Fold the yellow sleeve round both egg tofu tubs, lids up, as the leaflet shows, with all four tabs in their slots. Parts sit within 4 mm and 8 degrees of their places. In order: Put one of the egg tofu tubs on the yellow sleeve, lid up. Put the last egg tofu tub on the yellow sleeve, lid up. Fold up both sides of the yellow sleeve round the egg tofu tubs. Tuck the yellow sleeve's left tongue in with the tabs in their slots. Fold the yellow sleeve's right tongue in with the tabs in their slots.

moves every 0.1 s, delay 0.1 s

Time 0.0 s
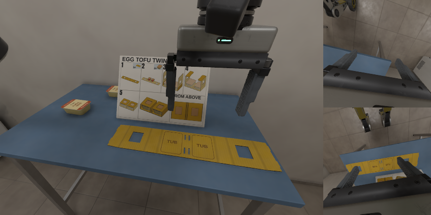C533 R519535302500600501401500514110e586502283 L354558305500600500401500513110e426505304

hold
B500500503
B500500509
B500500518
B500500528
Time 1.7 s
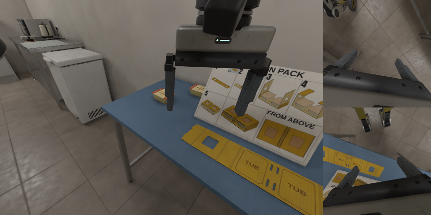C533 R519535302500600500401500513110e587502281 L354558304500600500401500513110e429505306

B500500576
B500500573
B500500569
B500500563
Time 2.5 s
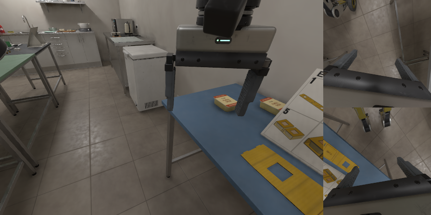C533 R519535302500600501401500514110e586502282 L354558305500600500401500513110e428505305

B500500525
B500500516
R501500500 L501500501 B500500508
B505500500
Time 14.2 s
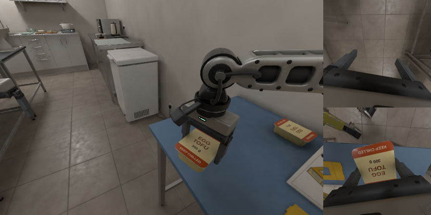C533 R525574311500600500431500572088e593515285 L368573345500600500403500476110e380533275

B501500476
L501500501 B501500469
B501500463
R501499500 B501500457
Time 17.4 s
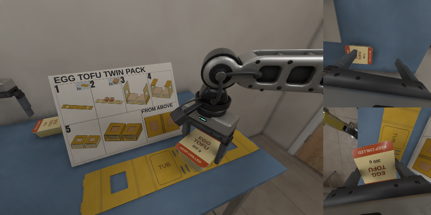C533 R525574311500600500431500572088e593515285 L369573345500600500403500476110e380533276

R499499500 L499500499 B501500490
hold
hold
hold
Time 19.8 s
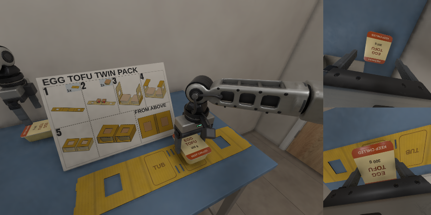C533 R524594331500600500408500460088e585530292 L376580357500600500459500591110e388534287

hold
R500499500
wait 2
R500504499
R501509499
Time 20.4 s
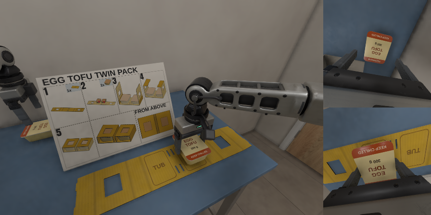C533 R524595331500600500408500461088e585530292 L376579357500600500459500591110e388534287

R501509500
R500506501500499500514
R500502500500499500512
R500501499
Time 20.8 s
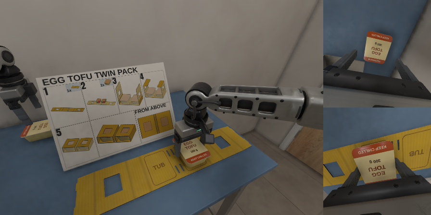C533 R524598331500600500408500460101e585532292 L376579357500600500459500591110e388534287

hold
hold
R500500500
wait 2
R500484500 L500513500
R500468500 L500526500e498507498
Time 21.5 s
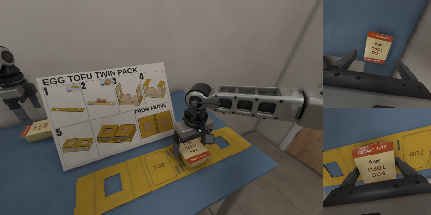C533 R525599331500600500408500460100e585533292 L376579357500600500459500591110e388534287

R503463498 L500530500e498506499
R507467494 L500529501
R516472487 L501530501
R523476482 L501528500500500500470
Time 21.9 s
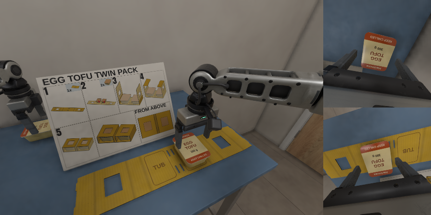C533 R526584329500600500408500460100e587525290 L376591358500600500459500591110e388538286

R527480479 L500517500
R525482479
R515489487
R505496496
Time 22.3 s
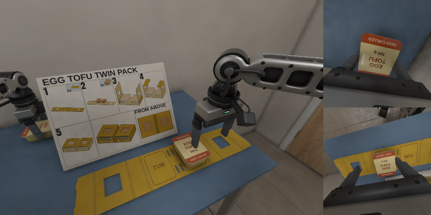C533 R537575321500600501408500460100e598521283 L376599358500600500459500591088e388540287

hold
L500503500500500500490
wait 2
R499501501
hold
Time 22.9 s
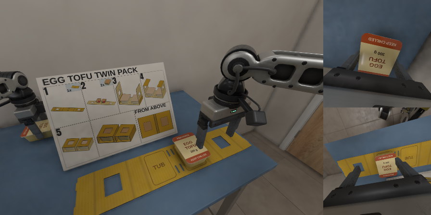C533 R538573320500600500408500460100e600521282 L376599358500600500459500591088e388540287

hold
R500500501
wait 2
R514507497501510503460e517502487 L498486499
R526514494502521508460e532508474 L496470497
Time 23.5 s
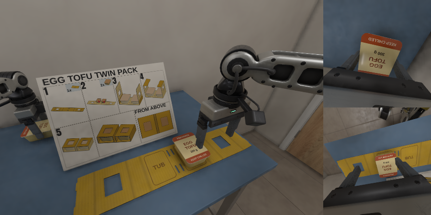C533 R538574320500600500408500460100e599521282 L376599358500600500459500591087e388540287

R520515489501527517474 L499462490501498501500
R505512487498530525500 L503468482500495501500
R492505488494533532500 L508480470500492500500
R485497491492535536500 L514489459500489499500
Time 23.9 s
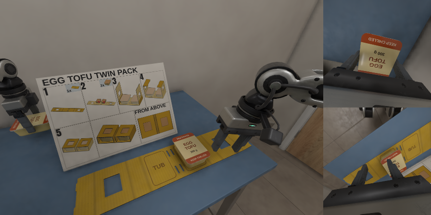C533 R545580316477597505403477497056e614528268 L376586353499600500455499589087e384536281

R485490496489536537500 L517493451500487499500
R488485501486537537500 L518496449499487499500
R494482506483537535500 L519497448499487499500
R499481509481536534500e510504470 L519497447499486499500
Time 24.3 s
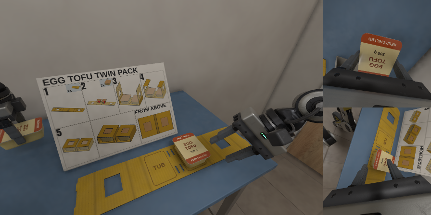C533 R539576314433573516442436550056e624537251 L382583333499600501440499580087e374535262

R503483510478535533500 L519497447500486499500
R507486511475533532500 L519497448500486499500
R510489511472531532500 L521497451499486500500
R512491511470530532500 L523497455499486500500e501499465
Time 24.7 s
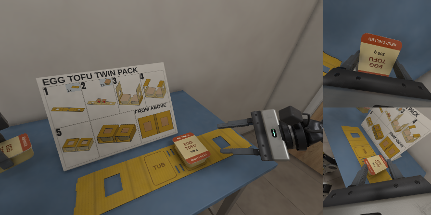C533 R540569318418543538512448585056e628538239 L391582310500600501424499566087e370532241

R513494510469528532500 L526498464499486499500
R512497509468526532500 L530498473500486499500
R511501508466524533500 L536499483500486500500
R510502506466523533500 L541499492499487499500
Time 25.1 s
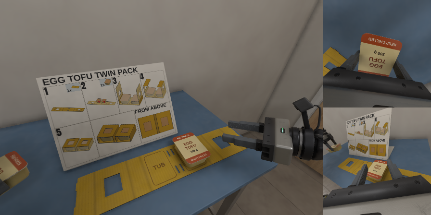C533 R545566323422526557561508579056e629539233 L402581294500600501412499548087e371531229

R509504505466522534500 L546500503499487499500
R508505504466521535500 L549500511500486499500
R506507503466520535500 L551500516500486500500
R504506503466519535500 L552500518500486500500
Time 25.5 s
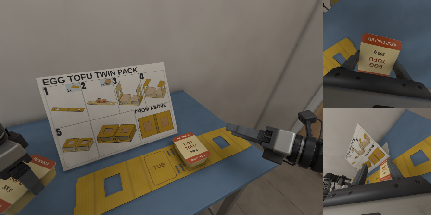C533 R549567325432521570558574534056e629539230 L422581294500600500404500529087e370532244

R503506503467519536500 L553501518500486499500e520506567
R502505503468519537500 L553500517500486499500
R502505502469520538500 L552499518501486500500
R502503503469520538500 L552501518501486499500
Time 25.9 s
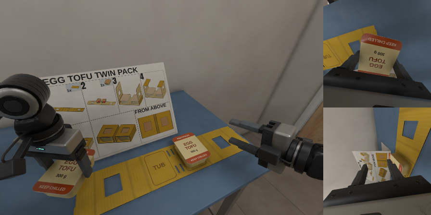C533 R551570326441524577510597477056e629542230 L445582301500600500400500508087e379536274

R502504503469521538500 L552501518500486499500
R502504503470522537500 L552500518500486499500
R501506501470523536500 L553500518500486500500
R501508500469524535500 L552500518500486500500e550497533
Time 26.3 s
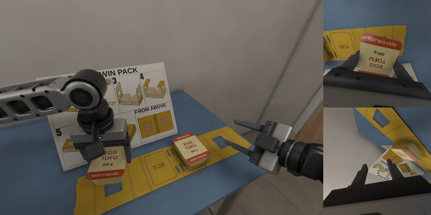C533 R552572327452531582446564445056e628545231 L468583309500600500401500487087e398538296

R502510498468525534500 L551500518501487499500
R502510495468526533500 L549502517501487499500
R502511491467528530500 L539509514500489499500
R503513486465529526500 L527516510500493499500
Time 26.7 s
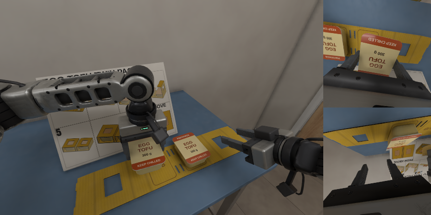C533 R553576327463548580409499459056e627548235 L491583317500600500406499467087e420537308

R504512480464531522500 L513523506501496499500
R506511474462532518500 L504526503
R510507468462532512500 L500518501500500500500
R513502464463530506500
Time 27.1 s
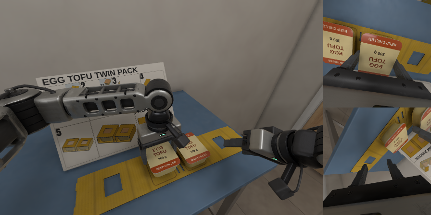C533 R555581318475576560411458517056e625550242 L498593319500600500408500460087e427542310

R516495462466527500500
R519490463469523495500
R519487468475518493500
R517486474480513493500e498485510
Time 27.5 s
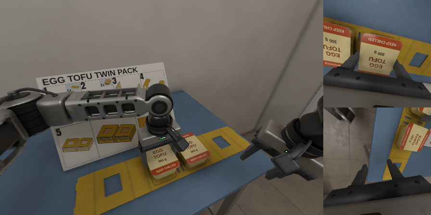C533 R561580302490597521431478569056e623547250 L498595319500600500408500460087e427543310

R512490482487508494500e499485506
R507495491493504496500e500489503
R503499496497502499500e501494500
R501499499499501500500e501495499
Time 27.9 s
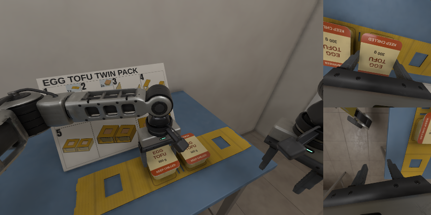C533 R566576293500600501440499580056e623543253 L498595319500600500408500460087e427543310

hold
hold
hold
hold
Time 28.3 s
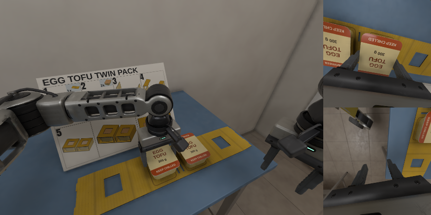C533 R567575293500600500441500581056e623541253 L498595319500600500408500460087e427543310

hold
hold
R501500500
R501500499
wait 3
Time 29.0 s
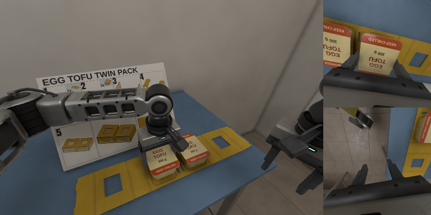C533 R567575293500600500441500581056e623541253 L498595319500600500408500460087e427543310

L500504499
L499508498
L499507499
L500505500500500500514
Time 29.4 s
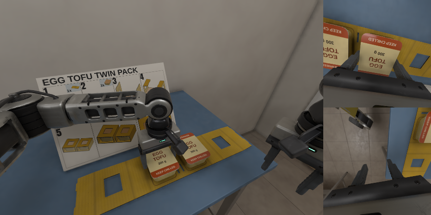C533 R567575293500600500441500581056e623541252 L498597319500600500408500460087e426544310

L500503500500500500512
hold
hold
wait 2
L499482500
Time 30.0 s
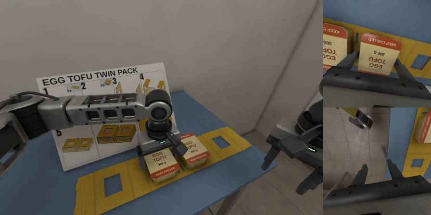C533 R567575293500600500441500581056e623541253 L498598319500600500408500461099e426545310

L497464499500498500490
L488462494500492500500
L478470490500486500476e480482495
L467477485500480500500
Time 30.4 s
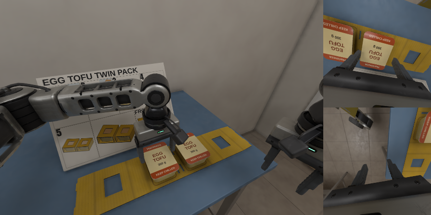C533 R567575293500600500441500580056e623541253 L495587318500600500410500456089e424540310

L459481481499475500483
L456483480499472500500
L459485482500474500500
L475491489500484501500
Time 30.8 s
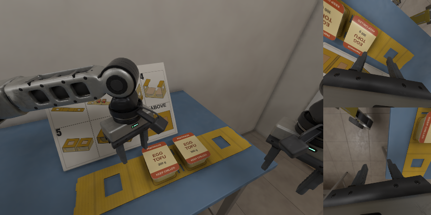C533 R567575293500600500441500580056e623541253 L479577310501600500432501427056e408535303

L491498496499494501500
hold
hold
hold
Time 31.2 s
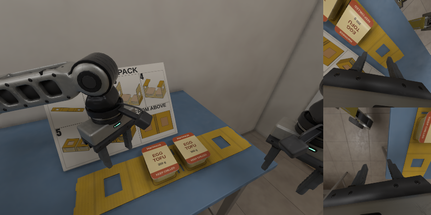C533 R567575293500600500441500581056e623541253 L472575307500600500443500418056e402534299

B500500506
B501500515
B501500526
R499500501 B501500536
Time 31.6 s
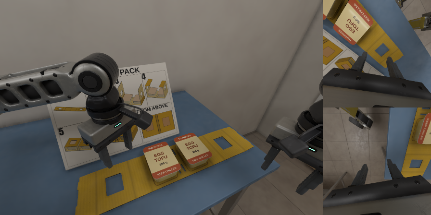C533 R567575293500600500441500580056e623541253 L472575307500600500443500418056e402534299

B501500545
L499500500 B502500553
B503500561
B503500567
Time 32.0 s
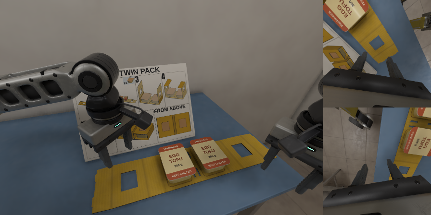C533 R567575293500600500441500580056e623541253 L472575308500600500443500418056e402534299

B502500572
B502500575
R499499500 B503501577
L500500500 B503501578
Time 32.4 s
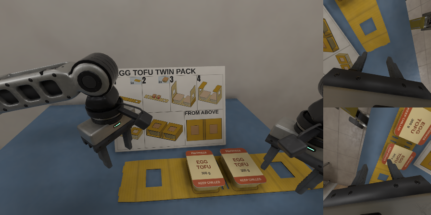C533 R567575293500600500441500580056e623541253 L472575308500600500443500418056e402534299

B503500577
B503500575
B503500571
B502500566
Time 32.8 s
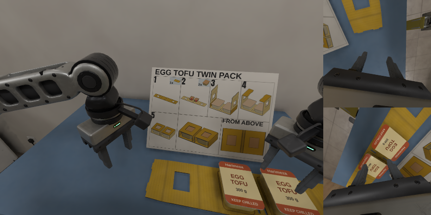C533 R566575293500600500441500580056e623541253 L472575307500600500443500418056e402534299

B502500559
B502500551
R501501500 B501500543
B501500533
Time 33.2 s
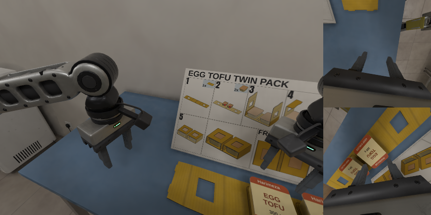C533 R566575293500600500441500581056e623541253 L472575307500600500443500418056e402534299

B501500523
L501500500 B501500513
R501500499 B498500507
B490500511
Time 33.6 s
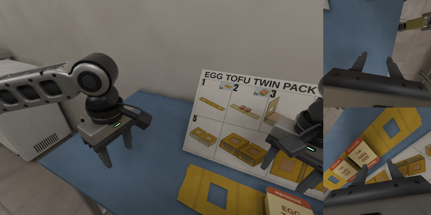C533 R567575293500600500441500581056e623541253 L472575307500600500443500418056e402534299

B478500524
R499499500 B466499538
B456498550
R499499500 B448497560
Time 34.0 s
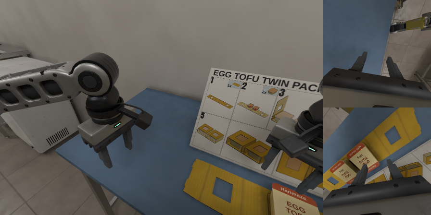C534 R567575293500600500441500581056e623541252 L472575307500600500443500418056e402534299

L499499499 B442496567
B438496571
B437496573
B438496572
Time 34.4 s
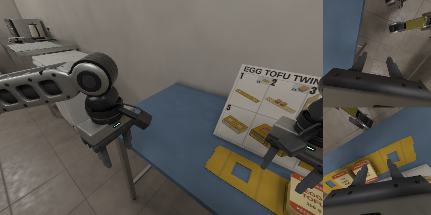C533 R567575293500600500441500580056e623541253 L472575307500600500443500418056e402534299

B441496568
B447497561
B455498552
L501501501 B464498541
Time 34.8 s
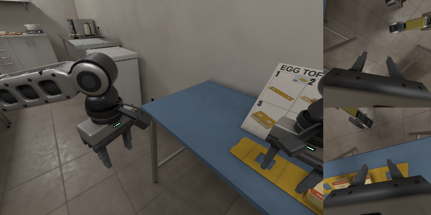C533 R567575293500600500441500581056e623541254 L472575307500600500443500418056e402534299

R501501500 B475499529
B487500516
L501500502 B497500502
B501500490
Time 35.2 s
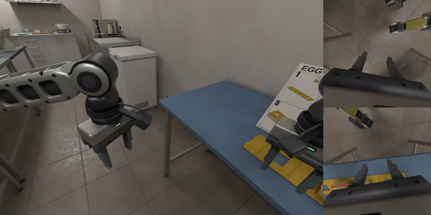C533 R567575293500600500441500581056e623541253 L472575307500600500443500418056e402534300

B501500481
L500500499 B500500472
R501500499 B499500463
L501500500 B499500454
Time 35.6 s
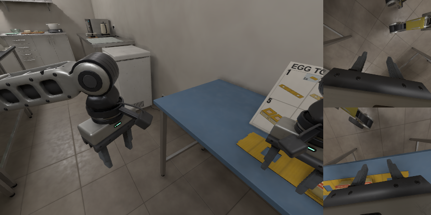C533 R567575293500600500441500581056e623541253 L472575307500600500443500418056e402534299

L501500500 B500500446
B500500439
R500500500 B500500433
B500500429
